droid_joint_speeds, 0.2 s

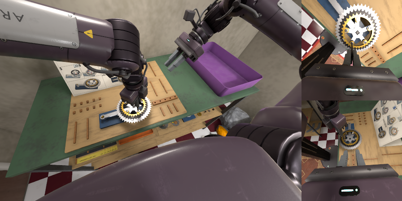R joints 121 75 -98 108 -75 50 49, 435 -218 1123, 0 71 -71, 100 0 0, 24. L joints 136 3 -113 109 -55 37 62, 368 -52 1015, 0 0 -100, 69 -73 0, 5. Torso joints 690. Base. Camera 122 -27 1389, 53 -19 -83, -33 -94 0

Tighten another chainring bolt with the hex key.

[0.00, 0.00, 0.00, 0.00, 0.00, 0.00, 0.00, 0.79, 0.07, -0.01, -0.07, 0.00, 0.11, 0.09, -0.71, 1.00, 0.000, 0.000, 0.000, 0.00]
